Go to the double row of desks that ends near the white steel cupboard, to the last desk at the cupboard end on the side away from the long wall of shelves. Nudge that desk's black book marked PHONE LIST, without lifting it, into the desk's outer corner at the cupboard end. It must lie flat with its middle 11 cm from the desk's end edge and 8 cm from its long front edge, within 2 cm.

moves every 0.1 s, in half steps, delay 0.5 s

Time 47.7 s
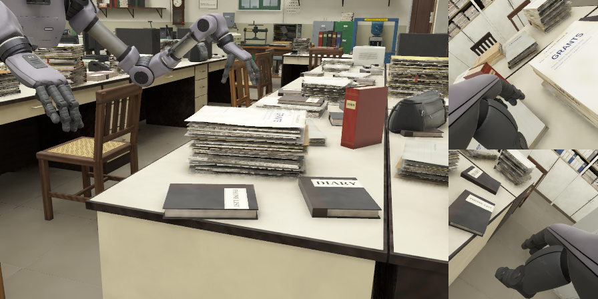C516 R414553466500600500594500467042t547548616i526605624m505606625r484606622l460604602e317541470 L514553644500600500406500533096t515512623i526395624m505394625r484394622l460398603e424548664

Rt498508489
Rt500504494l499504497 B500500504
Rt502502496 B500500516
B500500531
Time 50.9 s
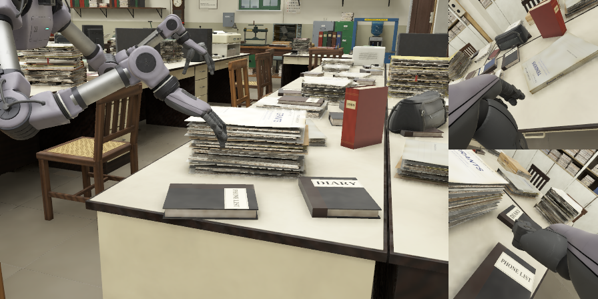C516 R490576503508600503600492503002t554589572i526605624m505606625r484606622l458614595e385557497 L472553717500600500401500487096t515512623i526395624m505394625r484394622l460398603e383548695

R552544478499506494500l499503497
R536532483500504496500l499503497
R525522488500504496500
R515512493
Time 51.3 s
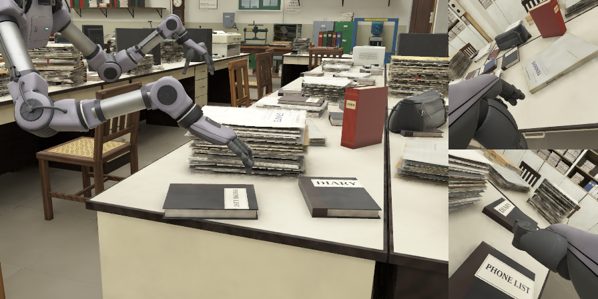C516 R507592496514599504599486495002t554589572i526605624m505606625r484606622l457616593e395557506 L472553717500600500401500487096t515512623i526395624m505394625r484394622l460398603e383548695

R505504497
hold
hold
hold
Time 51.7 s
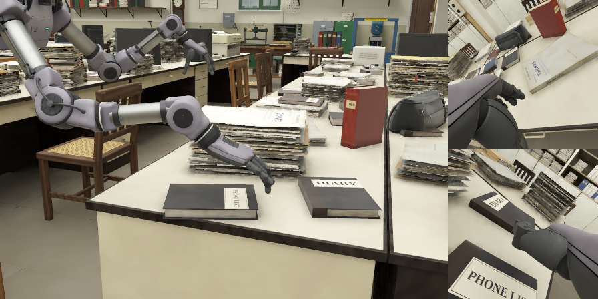C516 R514598493517598504598483492002t554589572i526605624m505606625r484606622l456619590e403554510 L472553717500600500401500487096t515512623i526395624m505394625r484394622l460398603e383548695

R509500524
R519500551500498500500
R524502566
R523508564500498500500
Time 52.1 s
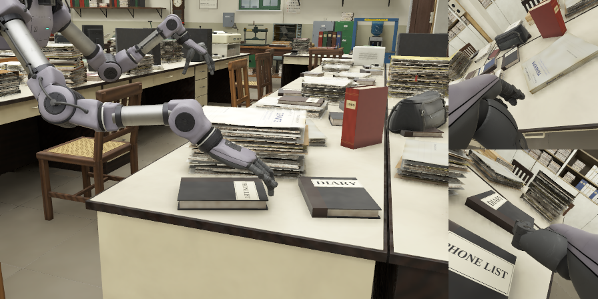C516 R515599493518598504598483492002t554589572i526605624m505606625r484606622l456619589e404554510 L472553717500600500401500487096t515512623i526395624m505394625r484394622l460398603e383548695

R516526554
R510540541499498498500
R496546524
R485540509
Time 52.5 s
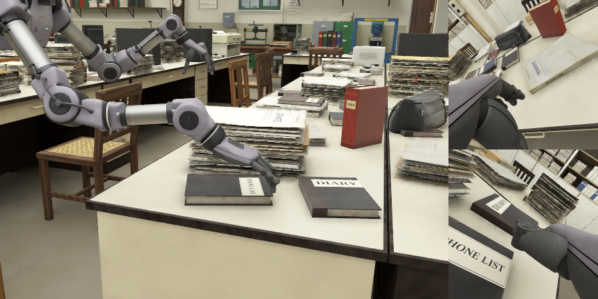C516 R519599503517598504598483493002t554589572i526605624m505606625r484606622l456619589e406554517 L472553717500600500401500487096t515512623i526395624m505394625r484394622l460398603e383548695

R477524502
R471510500
R466508503
R460508505
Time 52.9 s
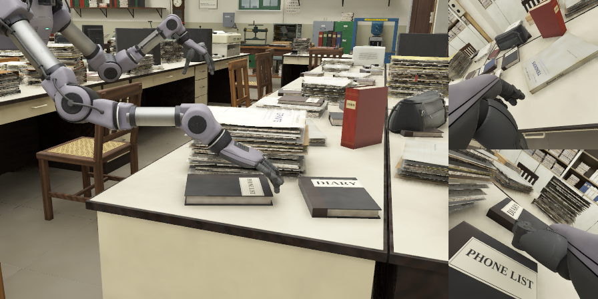C516 R520607511518598504598482494002t554589572i526606624m505606625r484607621l456619589e408555524 L472553717500600500401500487096t515512623i526395624m505394625r484394622l460398603e383548695

R451508508
R442506509502502504500
R437506512r500499501
R437506512
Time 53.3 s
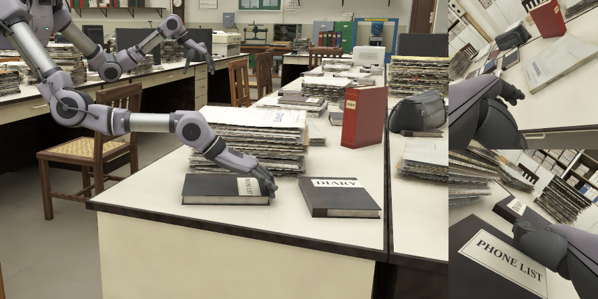C516 R515608511519598504598481494004t554589572i526609623m505607625r484609621l456619589e403558523 L472553717500600500401500487096t515512623i526395624m505394625r484394622l460398603e383548695

R435506512r500499500
R434506511r500498500
R434506511r500498500
R433506511499502503500
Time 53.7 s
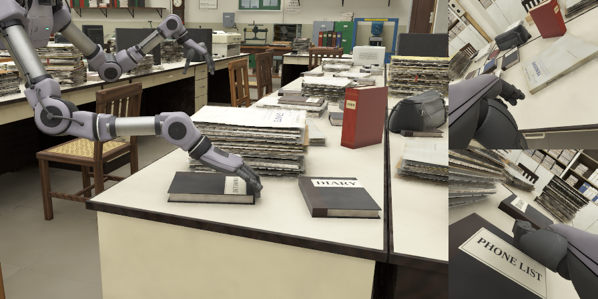C516 R504608513519598504598482493005t554589572i526609623m505607625r484609621l456619589e392564521 L472553717500600500401500487096t515512623i526395624m505394625r484394622l460398603e383548695

R433506511
R433506513
R435504512501500502500
R433504513
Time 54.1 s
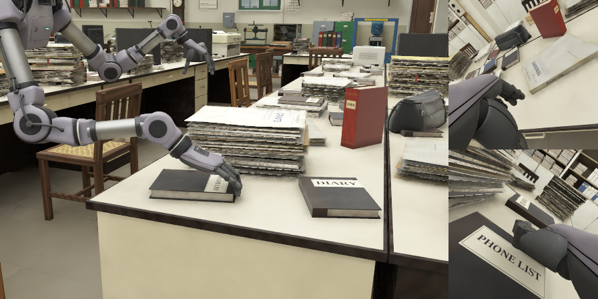C516 R493608515519598504598482493005t554589572i526610623m505607625r484607621l456619589e379568519 L472553717500600500401500487096t515512623i526395624m505394625r484394622l460398603e383548695

R435504512
R437504512
R440504513
R441504512501502502500
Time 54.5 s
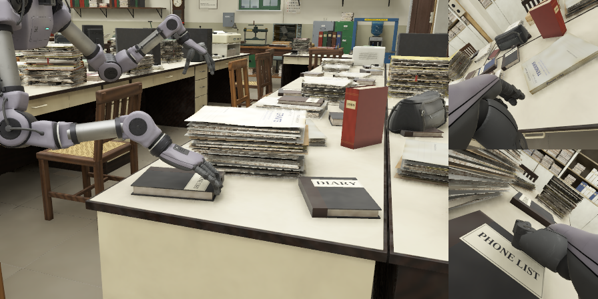C516 R480608517519598503598481492005t554589572i526611622m505607625r484606621l456619589e366571518 L472553717500600500401500487096t515512623i526395624m505394625r484394622l460398603e383548695

R450504510
R458504509
R469504505
R480504505
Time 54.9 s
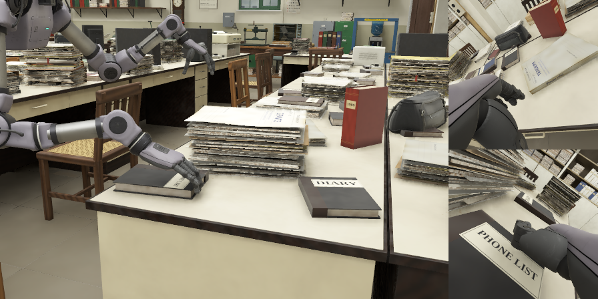C516 R466609519519598503598481491004t554589572i526610623m505607625r484606621l456619589e354571517 L472553717500600500401500487096t515512623i526395624m505394625r484394622l460398603e383548695

R488504503
R492504502
hold
hold
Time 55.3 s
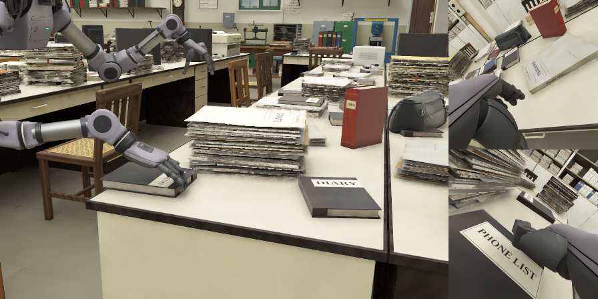C516 R460609521519598503598481490004t554589572i526610623m505607625r484606622l456619589e345570518 L472553717500600500401500487096t515512623i526395624m505394625r484394622l460398603e383548695

hold
hold
hold
hold
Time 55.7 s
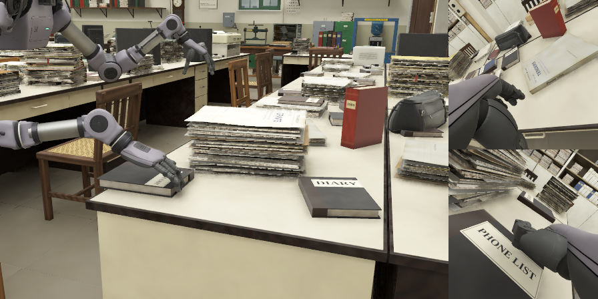C516 R458609521519598503598481490004t554589572i526610623m505607625r484606622l456619589e344570518 L472553717500600500401500487096t515512623i526395624m505394625r484394622l460398603e383548695

hold
hold
hold
hold
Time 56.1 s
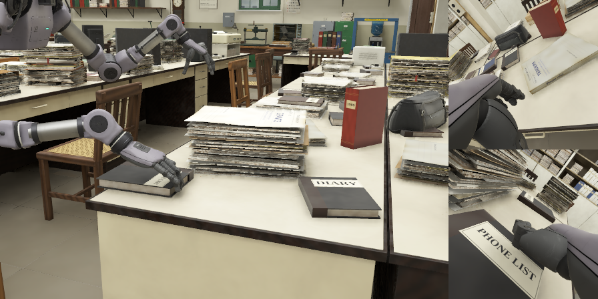C516 R458609521519598504598482490004t554589572i526609623m505607625r484606622l456619589e344570518 L472553717500600500401500487096t515512623i526395624m505394625r484394622l460398603e383548695

R507484501
R514464502
R511440506500492500500
R501432511498482501500
R484448527498474501500
R471470547501470502500
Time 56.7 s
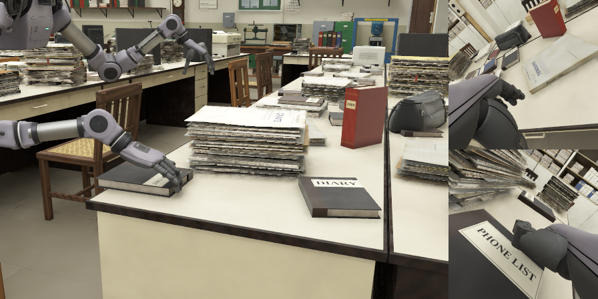C516 R458608521518598504598482490003t554589572i526607624m505607625r484606622l456619589e345570518 L472553717500600500401500487096t515512623i526395624m505394625r484394622l460398603e383548695

R464492561501468502500
R465500563501466502500
R468504559503466501500
R467506557501466502500
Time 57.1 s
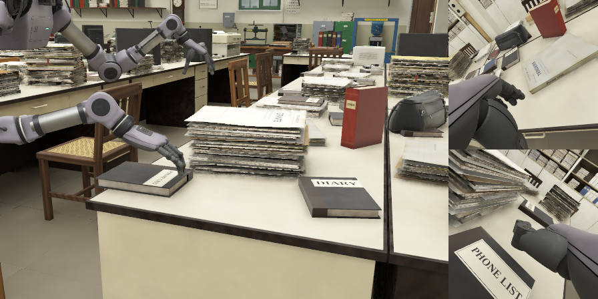C516 R459596524518598505598482502002t554589572i526606624m505607625r484606622l456619589e347569514 L472553717500600500401500487096t515512623i526395624m505394625r484394622l460398603e383548695

R468506559500466500500
R470508563502468499500
R471508562501466502500
R472510559501468502500
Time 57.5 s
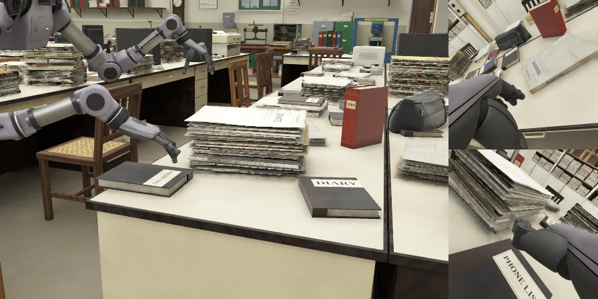C516 R451595537515598509595483525003t554589572i526606624m505607625r484606622l456619589e342570519 L472553717500600500401500487096t515512623i526395624m505394625r484394622l460398603e383548695

R478508552501472502500
R481508544501476502500
R487508530501482502500
R493508519500488500500
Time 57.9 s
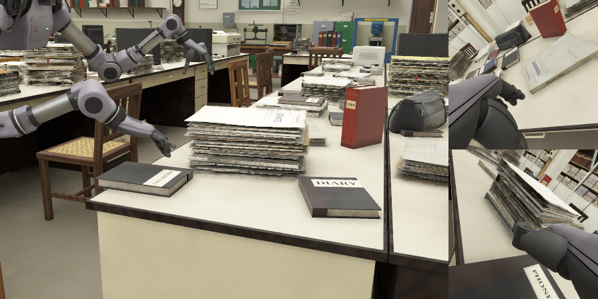C516 R444596550512599512586484548002t554589572i526606624m505607625r484606622l456619589e340571529 L472553717500600500401500487096t515512623i526395624m505394625r484394622l460398603e383548695

R497506508
hold
hold
hold
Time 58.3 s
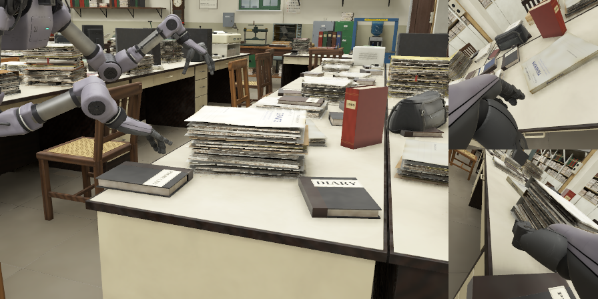C516 R439598560509599514575484564002t554589572i526606624m505607625r484606622l456619589e340572537 L472553717500600500401500487096t515512623i526395624m505394625r484394622l460398603e383548695

R499522498503500501500
R496542495
R493548485502500499500
R493542479
R492526477
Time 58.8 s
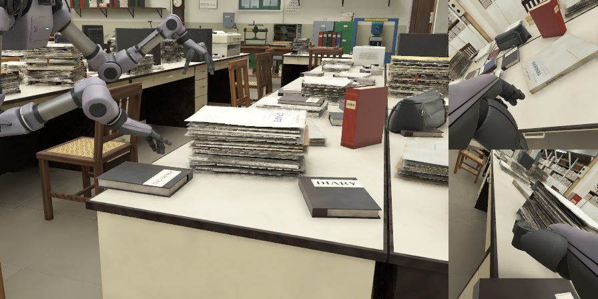C516 R439599560509599514575484565002t554589572i526606624m505607625r484606622l456619589e340572538 L472553717500600500401500487096t515512623i526395624m505394625r484394622l460398603e383548695

R494508477
R493500475
R489500467
R487500458
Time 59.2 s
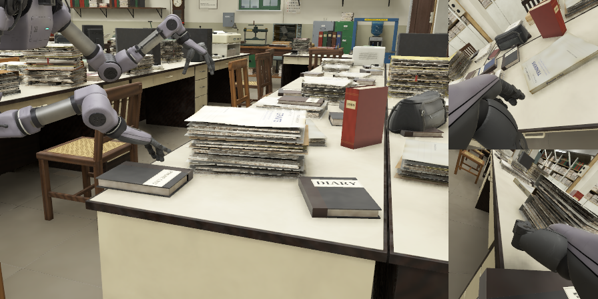C516 R438608558509598516574483565002t554589572i526606624m505607625r484606622l456619589e337571532 L472553717500600500401500487096t515512623i526395624m505394625r484394622l460398603e383548695

R483500448
R484500452
R487500462
R492500473
